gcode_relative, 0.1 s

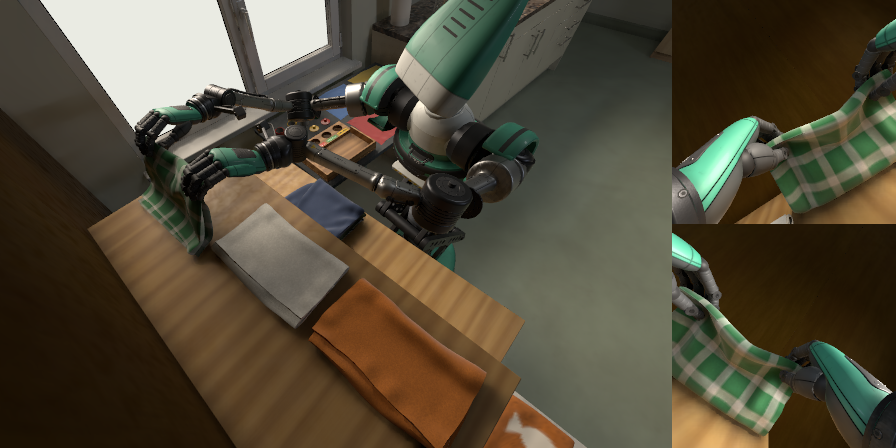R 723 -279 498, 79 29 -54, 51 17 84, 0, tips 17 62 119, 21 77 126, 4 76 125, -13 72 121, -28 74 109. L 701 -100 503, 84 -7 -53, -53 2 -85, 0, tips 17 -60 120, 21 -75 125, 4 -74 125, -13 -72 122, -28 -74 109. Base. Camera 726 408 949, -33 -48 -81, -78 63 -6

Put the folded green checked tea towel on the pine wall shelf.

T1 G91 G1 X-4.0 Y-0.4 Z-2.7 A0.1 B0.2 C0.2 S0.0
T2 G91 G1 X-3.8 Y-0.2 Z-3.2 A0.1 B0.4 C0.0 S0.0
